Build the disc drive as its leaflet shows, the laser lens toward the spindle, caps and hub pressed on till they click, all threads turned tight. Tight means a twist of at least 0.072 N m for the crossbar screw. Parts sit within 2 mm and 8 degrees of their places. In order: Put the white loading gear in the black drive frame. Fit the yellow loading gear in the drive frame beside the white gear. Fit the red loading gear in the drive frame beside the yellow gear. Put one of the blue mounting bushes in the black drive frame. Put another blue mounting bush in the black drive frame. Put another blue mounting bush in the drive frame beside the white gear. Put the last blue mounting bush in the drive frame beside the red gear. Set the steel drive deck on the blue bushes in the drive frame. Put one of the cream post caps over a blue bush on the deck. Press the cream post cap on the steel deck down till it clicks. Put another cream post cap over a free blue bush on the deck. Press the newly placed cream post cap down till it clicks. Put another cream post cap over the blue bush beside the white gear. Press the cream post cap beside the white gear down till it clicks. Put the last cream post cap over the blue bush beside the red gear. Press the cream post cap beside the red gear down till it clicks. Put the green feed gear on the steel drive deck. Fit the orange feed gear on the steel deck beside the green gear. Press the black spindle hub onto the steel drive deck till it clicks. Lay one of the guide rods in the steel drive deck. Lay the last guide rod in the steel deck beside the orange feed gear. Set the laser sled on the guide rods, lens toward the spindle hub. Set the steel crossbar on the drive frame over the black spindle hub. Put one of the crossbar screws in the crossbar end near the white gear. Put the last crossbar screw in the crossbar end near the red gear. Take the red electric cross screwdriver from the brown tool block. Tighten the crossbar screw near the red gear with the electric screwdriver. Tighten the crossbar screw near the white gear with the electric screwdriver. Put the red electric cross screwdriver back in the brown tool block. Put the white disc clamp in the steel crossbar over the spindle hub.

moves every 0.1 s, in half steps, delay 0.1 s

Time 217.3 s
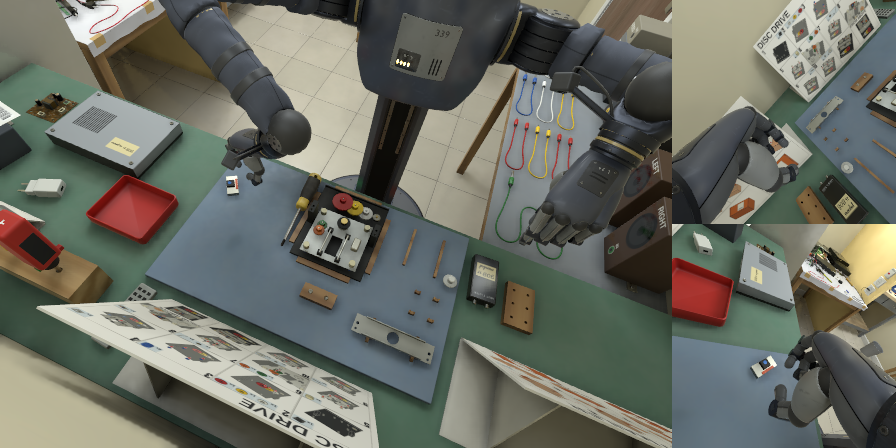C557 R465655377490600498437495578014t518526607i517568608m507543574r490540566l479540559e441571408 L585609320500600500561500579015t515474624i515432626m507456574r490460566l479461560e672585366

R462546524493562503500
R465548519493558503500
R476546513494538503500
R489542506496516501500e487538509
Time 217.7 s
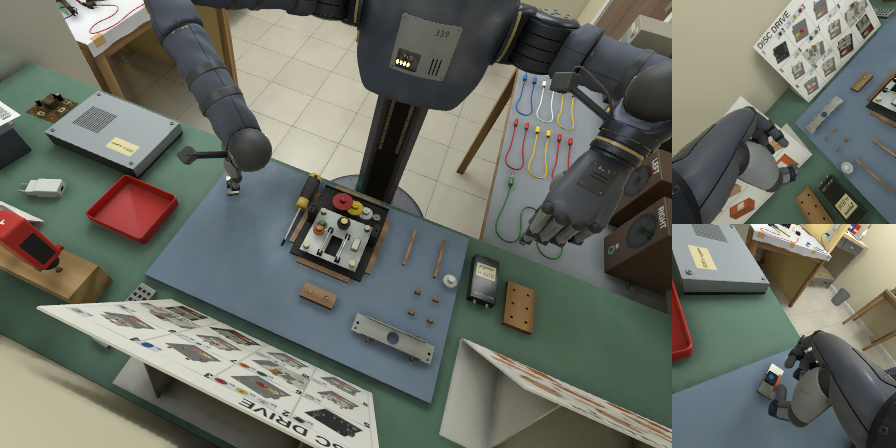C557 R456666382487599498476499597014t518526607i517568608m507543574r490540566l479540559e436578413 L585609320500600500561500579015t515474624i515432626m507456574r490460566l479461560e672585366

R496524503e491530506
R498508502
hold
R502500500500500500500
